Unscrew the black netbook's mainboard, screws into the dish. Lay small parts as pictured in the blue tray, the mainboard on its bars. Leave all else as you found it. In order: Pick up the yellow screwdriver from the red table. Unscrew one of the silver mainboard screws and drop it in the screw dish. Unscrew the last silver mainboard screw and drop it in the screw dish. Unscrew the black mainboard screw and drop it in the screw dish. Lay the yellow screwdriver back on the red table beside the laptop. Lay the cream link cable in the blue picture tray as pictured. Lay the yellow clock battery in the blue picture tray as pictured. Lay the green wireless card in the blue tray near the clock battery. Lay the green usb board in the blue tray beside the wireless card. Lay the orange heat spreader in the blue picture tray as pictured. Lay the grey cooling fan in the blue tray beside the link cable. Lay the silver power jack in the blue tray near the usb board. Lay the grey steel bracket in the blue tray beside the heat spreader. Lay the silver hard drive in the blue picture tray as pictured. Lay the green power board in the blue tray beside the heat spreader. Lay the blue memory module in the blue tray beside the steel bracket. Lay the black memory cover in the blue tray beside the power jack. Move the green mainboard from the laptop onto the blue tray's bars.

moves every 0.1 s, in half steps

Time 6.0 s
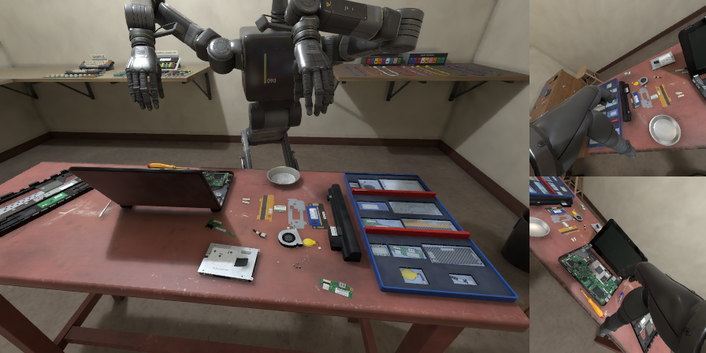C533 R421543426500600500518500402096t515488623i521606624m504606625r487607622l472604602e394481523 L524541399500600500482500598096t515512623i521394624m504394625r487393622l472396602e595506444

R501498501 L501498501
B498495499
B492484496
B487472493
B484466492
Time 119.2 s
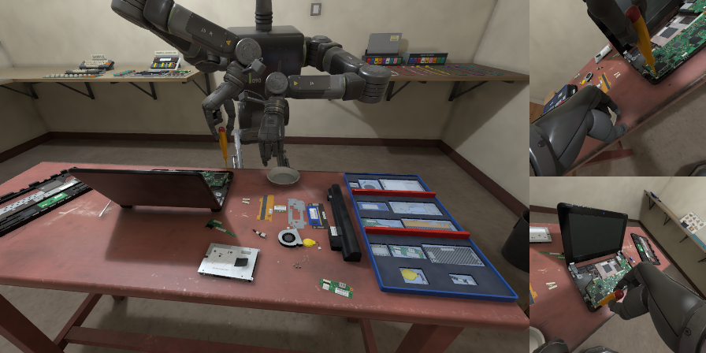C533 R468564408504599489416497445008t516530624i516560626m507545563r490543556l478541551e417485438 L499589415500600500518500598009t515470625i515436626m506457575r490460566l479461560e583540447

R497500497501386499500
R499500496501384499500
R502502496499384499500
R502500496499390499500
R503500497499396499500
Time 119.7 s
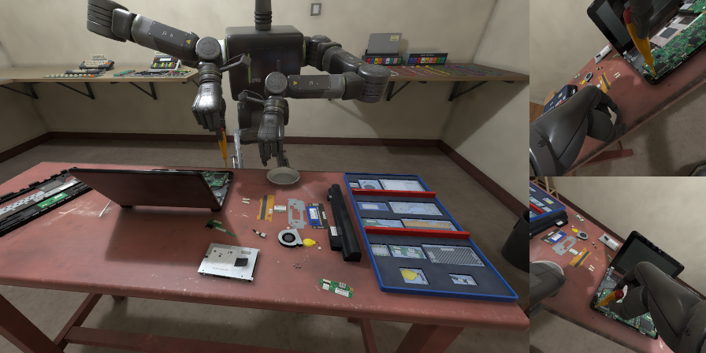C533 R468564407511599498499498400008t516530624i516560626m507545563r490543556l478541551e389495452 L499589415500600500518500598009t515470625i515436626m506457575r490460566l479461560e583540448

R503502497499406499500
R504502499499416499500
R504502499500422500500
R504500499499426499500
R504500499499428499500e495542491
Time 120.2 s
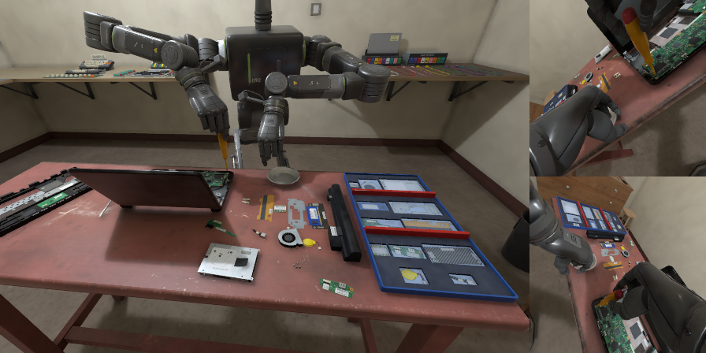C533 R469564406509599506566498425008t516530624i516560626m507545563r490543556l478541551e380502459 L499589415500600500518500598009t515470625i515436626m506457575r490460566l479461560e583540448

R504500499499428499500e498558480
R506500500501422499500e508566471
R507500502501412499500e524564456
R508500503501402499500
R508502506501392499500
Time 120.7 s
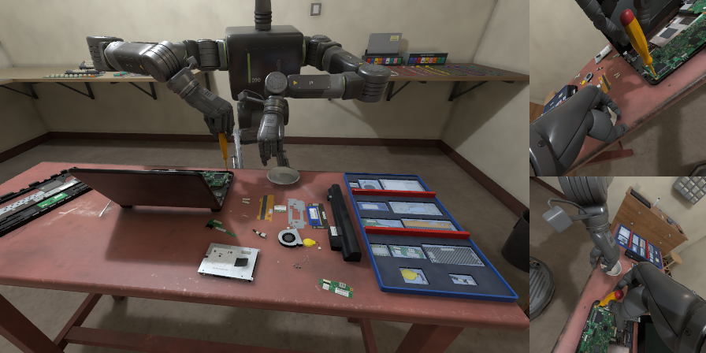C533 R469564406503599511599498487008t516530624i516560626m507545563r490543556l478541551e384516450 L499589415500600500518500598009t515470625i515436626m506457575r490460566l479461560e583540448

R508500506500388500500
R508500506500384497500
R507500507501384499500e594506431
R505500509500384500500e598490438
R505500509500384500500e599482448
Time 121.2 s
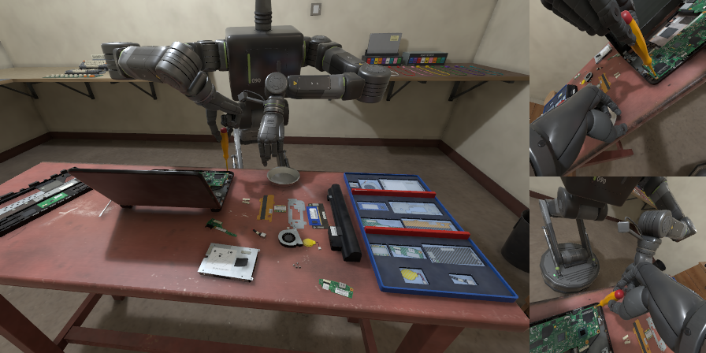C533 R470564407494599509565497576008t516530624i516560626m507545563r490543556l478541551e404518433 L499589415500600500518500598009t515470625i515436626m506457575r490460566l479461560e583540447

R504500510500382500500e593482459
R501500510501382501500e587460470
R500500508500384503500e580434483
R498500507500396503500e569420495
R500500506501434501500
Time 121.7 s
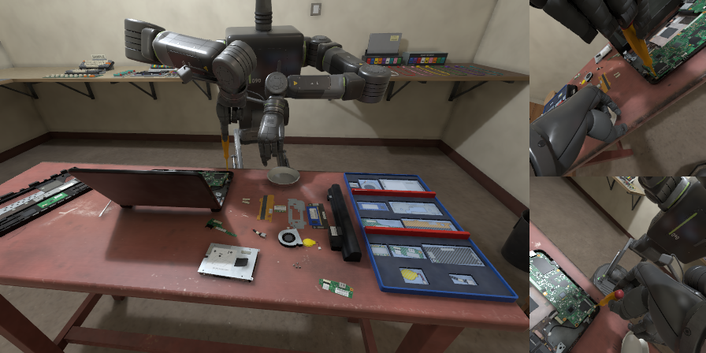C533 R470564408489599499473498596008t516530624i516560626m507545563r490543556l478541551e424505427 L499589415500600500518500598009t515470625i515436626m506457575r490460566l479461560e583540447

R500500503501474501500
hold
hold
hold
hold
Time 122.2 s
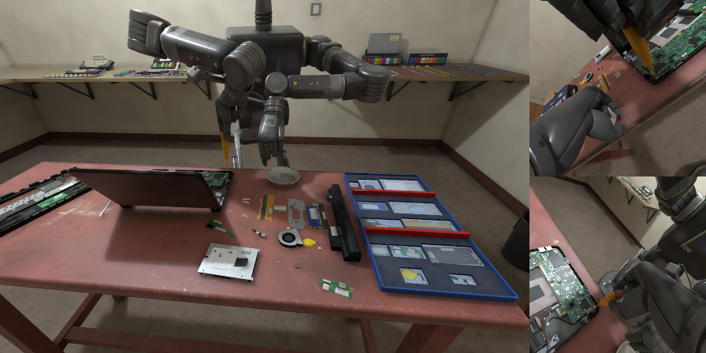C533 R470564408488599499462497592008t516530624i516560626m507545563r490543556l478541551e427503427 L499589415500600500518500598009t515470625i515436626m506457575r490460566l479461560e583540448

hold
R500500503
hold
hold
hold
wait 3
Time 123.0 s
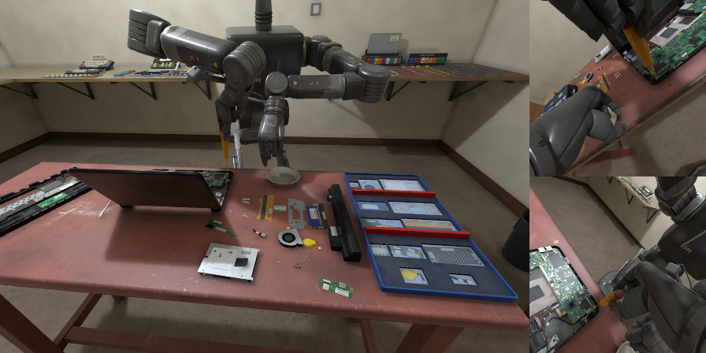C533 R470564408488599499462497592008t516530624i516560626m507545563r490543556l478541551e426503427 L499589415500600500518500598009t515470625i515436626m506457575r490460566l479461560e583540448

hold
hold
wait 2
R501492501e506486503
R501488501500508500500e505476506
R503488500499544499500e494482505
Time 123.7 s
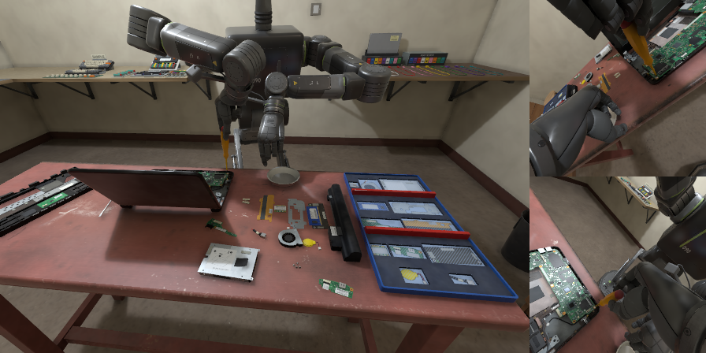C533 R470563408488599499463497593008t516530624i516560626m507545563r490543556l478541551e427501428 L499589415500600500518500598009t515470625i515436626m506457575r490460566l479461560e583540447

R503492497499586499500e467498509
R500494494500610500500
R499498496500614500500
R500500497500614500500
R500498497500614500500e404524538
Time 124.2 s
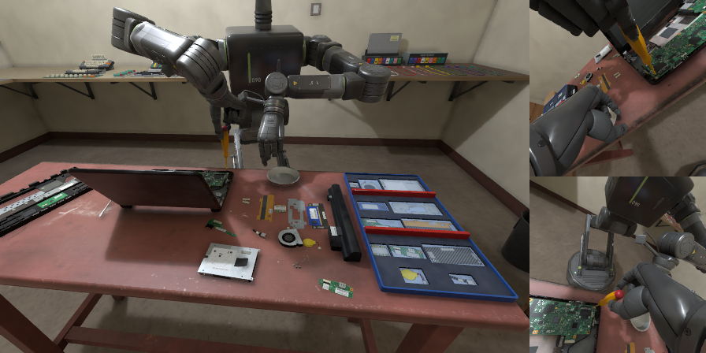C533 R470563407491599508548498588008t516530624i516560626m507545563r490543556l478541551e413502432 L499589415500600500518500598009t515470625i515436626m506457575r490460566l479461560e583540448

R497496497500614500500t502510497i500491497
R497496497499614499500
R496496498499614499500e411494569 Le501500499
R496498501499612499500
R496496501500606500500e440476567
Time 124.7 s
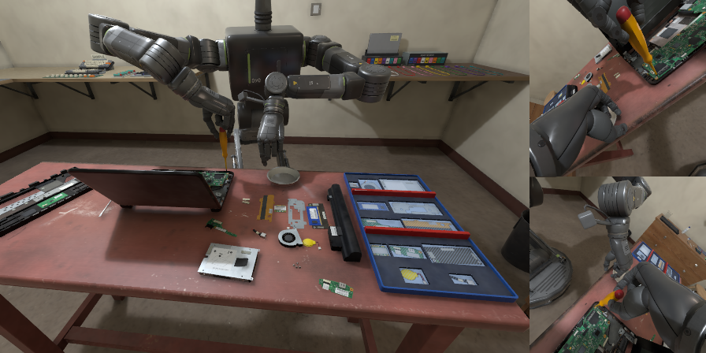C533 R470563406501599512600498506008t517530624i515561626m507545563r490543556l478541551e389503448 L499589415500600500518500598009t515470625i515436626m506457575r490460566l479461560e583540447

R497496503500596500500
R499496501499586501500
R500498503497574500500e490454536
R500496503499564499500
R498498504500560500500e509452519
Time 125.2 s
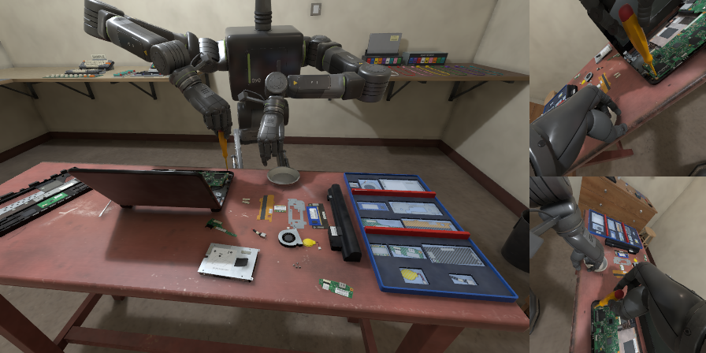C533 R469563406509599507579497439007t517530624i515561626m507545563r490543556l478541551e384493459 L499589415500600500518500598009t515470625i515436626m506457575r490460566l479461560e584540448

R498498504501560501500e507472510
R498498504500562500500t500509498i502490497e501498501
R498498504500562500500e497518491
R498496504500566500500e501526480
R498496504500580500500e515532461
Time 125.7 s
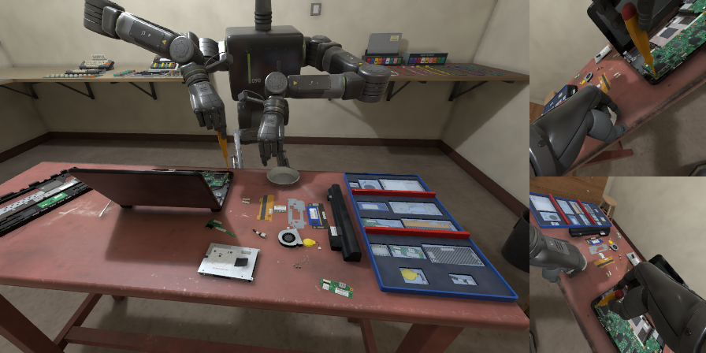C533 R468563407511599502537498407008t516530624i516560626m507545563r490543556l478541551e384493459 L499589415500600500518500598009t515470625i515436626m506457575r490460566l479461560e583540447

R498496504499598501500e543514441
R501496504499610501500
R504496507499614501500e606458426
R505498509500614500500e621456433
R504498510501616501500e618468442
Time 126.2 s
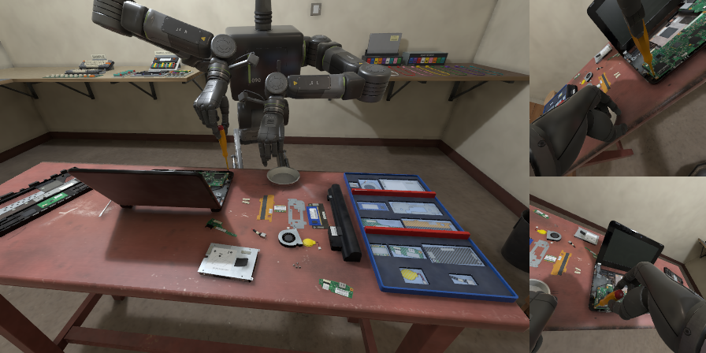C533 R468563407509599492448498415008t516530624i516560626m507545563r490543556l478541551e403489443 L499589415500600500518500598009t515470625i515436626m506457575r490460566l479461560e583540448

R504498507501614501500e613476454
R505498509501610501500e600486464
R504498507500576503500
R503498506501532501500
hold
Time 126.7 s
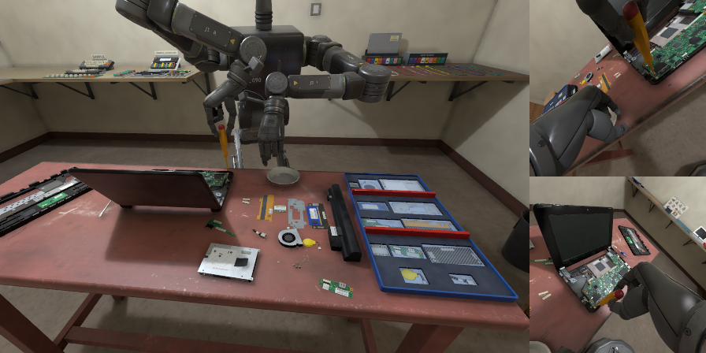C533 R468563409500599488404497472008t516530624i516560626m507545563r490543556l478541551e423486435 L499589415500600500518500598009t515470625i515436626m506457575r490460566l479461560e583540448

hold
R501498501
hold
hold
hold
Rt499510497
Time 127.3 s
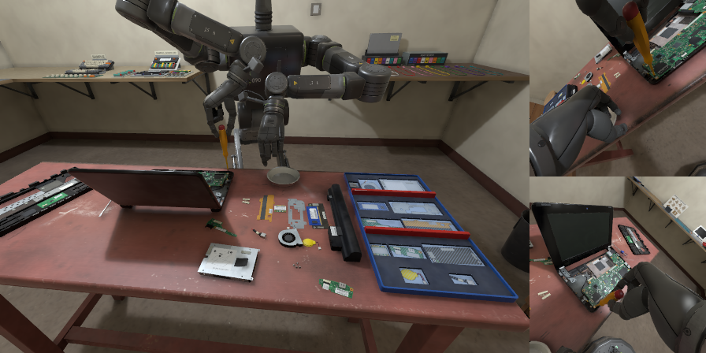C533 R468563409501599489404498472008t516530624i516560626m507545563r490543556l478541551e423486435 L499589415500600500518500598009t515470625i515436626m506457575r490460566l479461560e583540448

hold
hold
hold
R497498503
hold
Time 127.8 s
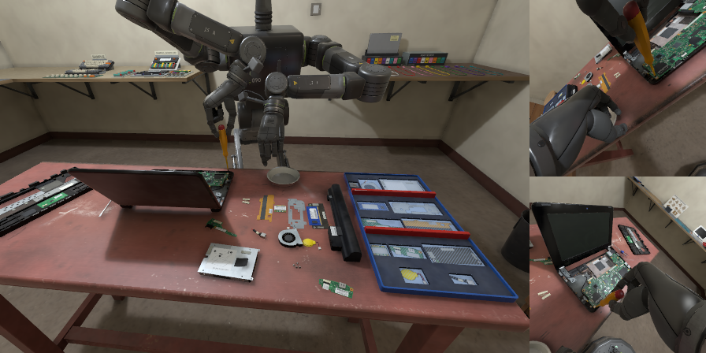C533 R468563409501599489404498472007t515530624i516560626m507545563r490543556l478541551e422486435 L499589415500600500518500598009t515470625i515436626m506457575r490460566l479461560e583540448

hold
hold
Rt502509498
hold
hold
R500496500
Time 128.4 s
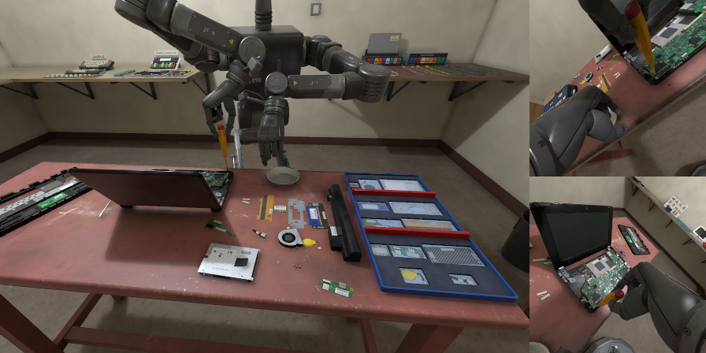C533 R468563409501599489404498472008t515530624i516560626m507545563r490543556l478541551e422486435 L499589415500600500518500598009t515470625i515436626m506457575r490460566l479461560e583540448

R500498497
R500504497
R500508500
R500506503
hold
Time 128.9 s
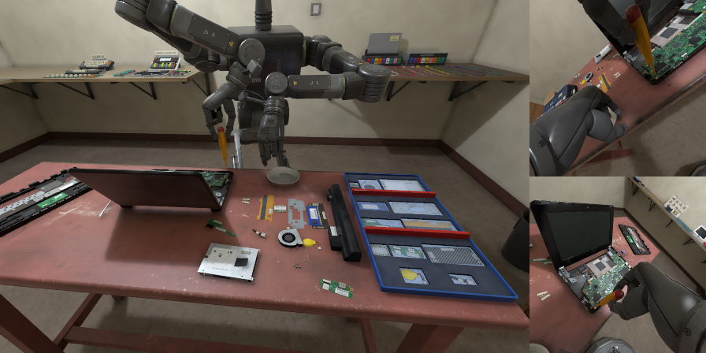C533 R468564408501599489404498472008t515530624i516560626m507545563r490543556l478541551e422487435 L499589415500600500518500598009t515470625i515436626m506457575r490460566l479461560e583540448

hold
hold
hold
hold
R501498501
hold
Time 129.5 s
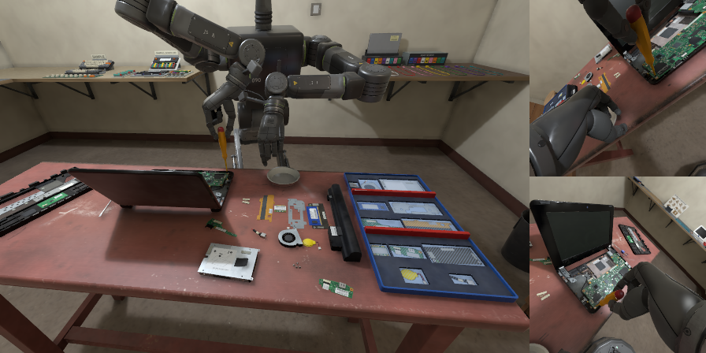C533 R468564408501599489404498472008t515530624i516560626m507545563r490543556l478541551e422487435 L499589415500600500518500598009t515470625i515436626m506457575r490460566l479461560e583540448

hold
hold
R501500501
hold
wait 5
R500496503
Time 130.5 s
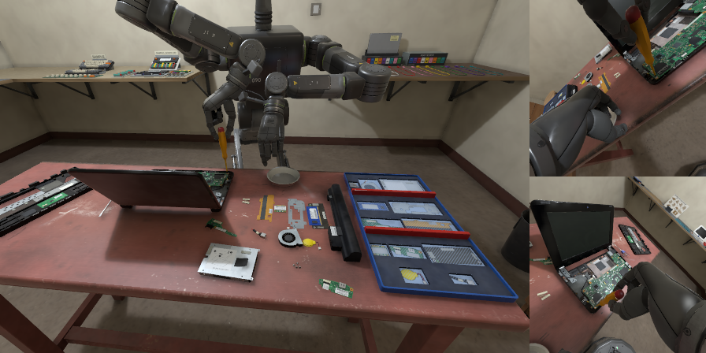C533 R468564408501599489404498472008t515530624i516560626m507545563r490543556l478541551e422487435 L499589415500600500518500598009t515470625i515436626m506457575r490460566l479461560e583540448

R500492503
R500490506
R500494506
R500500506
R500506503
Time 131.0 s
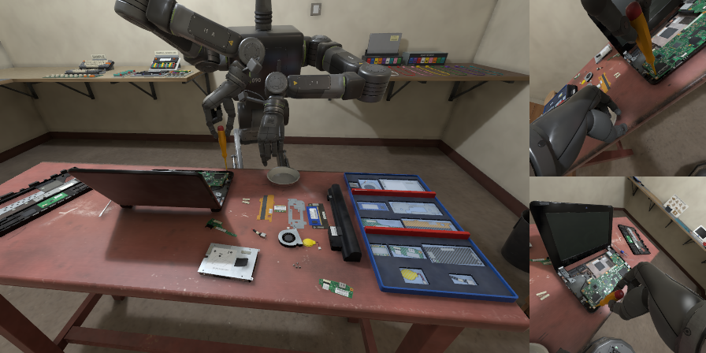C533 R468563409501599489404498472008t515530624i516560626m507545563r490543556l478541551e422487435 L499589415500600500518500598009t515470625i515436626m506457575r490460566l479461560e583540448

R501506501
hold
hold
hold
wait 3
R500496503
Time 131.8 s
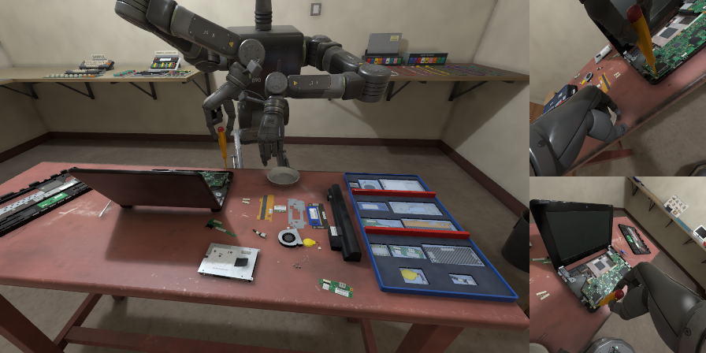C533 R468564409501599489404498472008t515530624i516560626m507545563r490543556l478541551e422487435 L499589415500600500518500598009t515470625i515436626m506457575r490460566l479461560e583540448

R500492503
R501492501
R503494500
R503500500
R501504501
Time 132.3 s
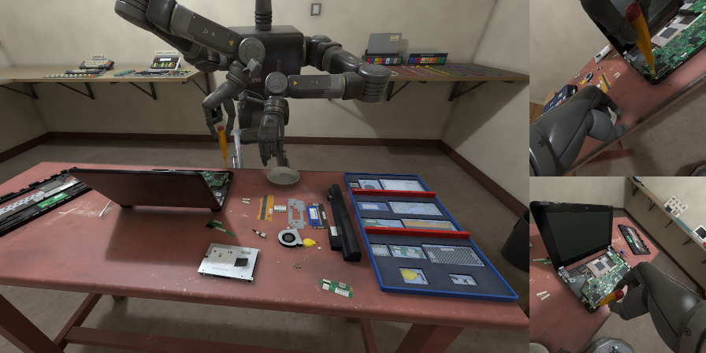C533 R468563408501599489404498472008t515530624i516560626m507545563r490543556l478541551e422487435 L499589415500600500518500598009t515470625i515436626m506457575r490460566l479461560e583540448

R501504501
hold
hold
hold
hold
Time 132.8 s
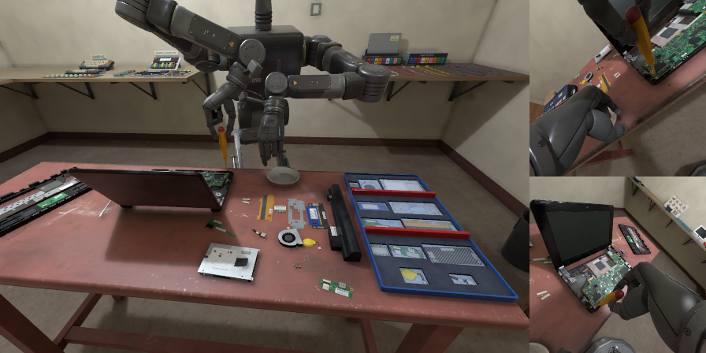C533 R468564408501599489404498472008t515530624i516560626m507545563r490543556l478541551e422487435 L499589415500600500518500598009t515470625i515436626m506457575r490460566l479461560e583540448

hold
hold
hold
hold
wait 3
R499500499500456500500
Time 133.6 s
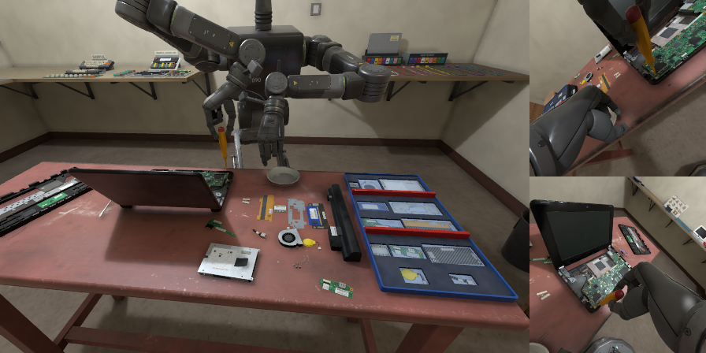C533 R468564408501599489404498472008t515530624i516560626m507545563r490543556l478541551e422487435 L499589415500600500518500598009t515470625i515436626m506457575r490460566l479461560e583540448

R497500497500412500500e435494528
R496500496500388500500
R497500497500384500500e391514550
R500498494499384499500
R502498496499386499500e386538568
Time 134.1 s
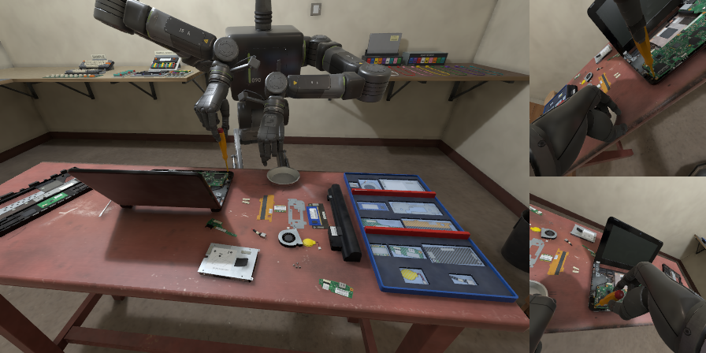C533 R468564407509599494462498408008t516530624i516560626m507545563r490543556l478541551e400489445 L499589415500600500518500598009t515470625i515436626m506457575r490460566l479461560e583540448

R504498496499390499500t502510498
R506496497499398499500
R504498496499408499500
R504498499499418499500e466520531
R504498499499426499500
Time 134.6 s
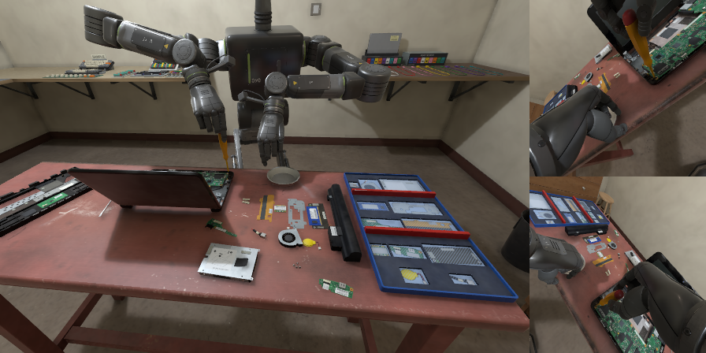C533 R469564406511599503545498411008t517530624i516560626m507545563r490543556l478541551e382498458 L499589415500600500518500598009t515470625i515436626m506457575r490460566l479461560e583540448

R507498499499430499500e489528502
R507498499500428500500e488556490
R506496500500428500500e492562483
R504496502499424499500e506562475
R507498504499414499500e518562461
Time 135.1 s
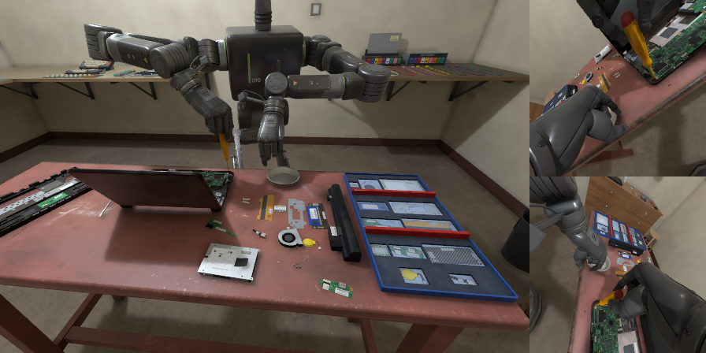C533 R470564406507599509589498454008t517530625i516560626m507545563r490543556l478541551e381510455 L499589415500600500518500598009t515470625i515436626m506457575r490460566l479461560e583540448

R508496506499402499500e539542447
R508498506500394500500
R508494506499388499500
R508500509500386500500
R505498509500386500500e593500432
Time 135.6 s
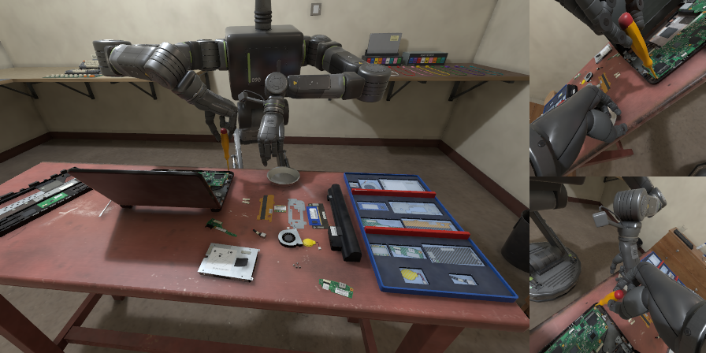C533 R471564407498599511590497543008t517530625i516560626m507545563r490543556l478541551e395518440 L499589415500600500518500598009t515470625i515436626m506457575r490460566l479461560e583540448

R504496510500386500500e597488439
R501496510499386501500e595484449
R500496508499386501500t500510497i501491497e586490460
R498498510499384501500e582472470
R497498508497386503500e577438483
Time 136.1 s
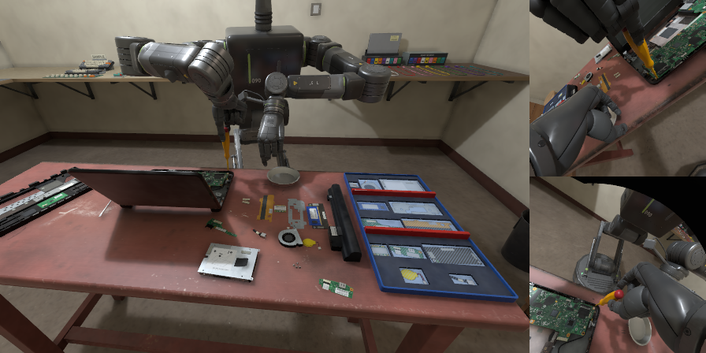C533 R471565409491599505512496599008t516530624i516560626m507545563r490543556l478541551e417514428 L499589415500600500518500598009t515470625i515436626m506457575r490460566l479461560e583540447

R496496507497392503500e569416495
R497496506500432503500e545440501
R497498503500472500500
hold
hold
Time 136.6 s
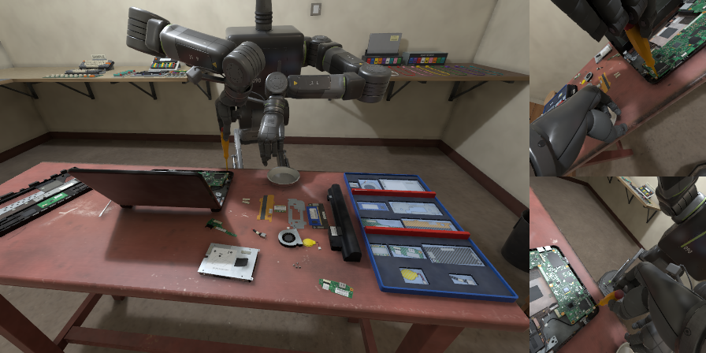C533 R470564409489599498462497592008t516530624i516561626m507545563r490543556l478541551e426502428 L499589415500600500518500598009t515470625i515436626m506457575r490460566l479461560e583540447

R501496501
R503494503
R503492503e507488502
R501492501499524501500e504480504
R504494499499566501500e483490508
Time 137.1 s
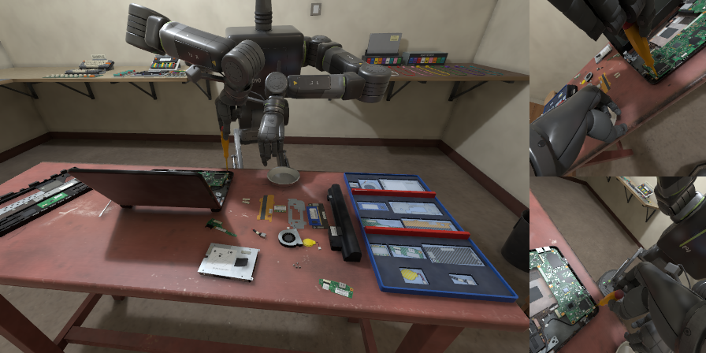C533 R470564409489599499467497594008t516530624i516561626m507545563r490543556l478541551e426500428 L499589415500600500518500598009t515470625i515436626m506457575r490460566l479461560e583540447

R504496496500600500500
R503498494501612499500
R500498494501614499500
R502498496500616500500e407528532
R499498496500616500500
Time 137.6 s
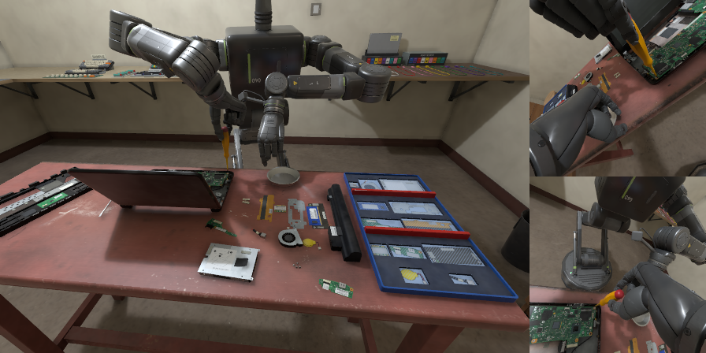C533 R471564408492599509557497582008t516530624i516561626m507545563r490543556l478541551e410504433 L499589415500600500518500598009t515470625i515436626m506457575r490460566l479461560e583540447

R499496496499614499500t499510497
R497494497499612499500e409494564
R497496497500612500500
R496498498500608500500e431478570
R496496498497602500500
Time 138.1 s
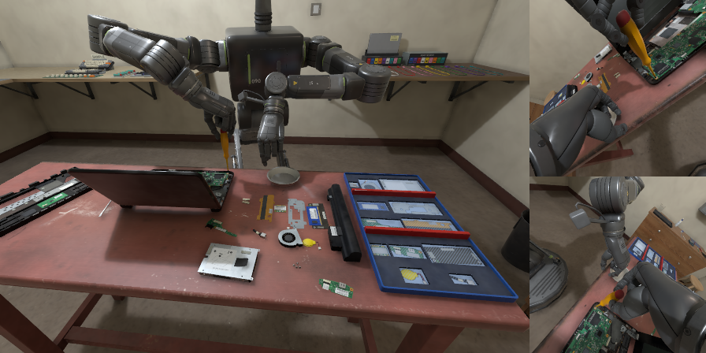C533 R470564406502599512600498497007t514530624i516561626m507545563r490543556l478541551e388503449 L499589415500600500518500598009t515470625i515436626m506457575r490460566l479461560e583540447

R496496501497592500500
R499498501500580500500e485458539
R499498501500568500500
R499496501500560500500
R498496504500558500500e509458516
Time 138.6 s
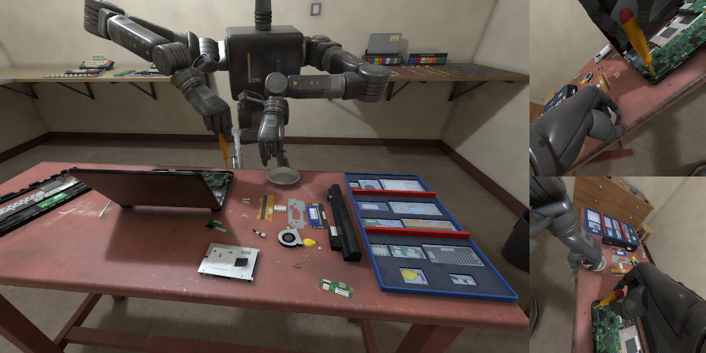C533 R469564406509599507576498435007t514530624i516561626m507545563r490543556l478541551e384492459 L499589415500600500518500598009t515470625i515436626m506457575r490460566l479461560e584540448

R498496504500558500500e504482507
R498498504500560500500t502509498e500508497
R499498501500560500500e498522489
R499498501500568500500e504530475
R497496503499586501500e521530455
